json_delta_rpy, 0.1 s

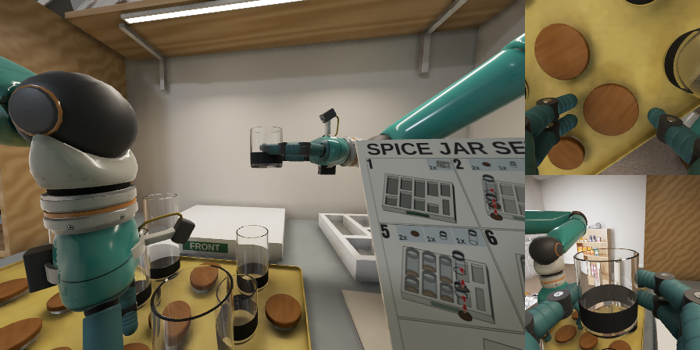R 517 -75 256, 1 100 1, 100 -1 1, 52, tips 0 -39 145, 12 30 146, -12 30 146. L 368 109 35, 4 -2 -100, -87 -49 -3, 72, tips 0 45 146, 12 -44 147, -12 -44 147. Base. Camera 188 -13 235, 99 -14 -8, -14 -99 0

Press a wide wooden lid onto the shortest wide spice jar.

{"right": {"grip": 0.30}, "left": {"position": {"x": 2.8, "y": 4.2, "z": 21.3}}}
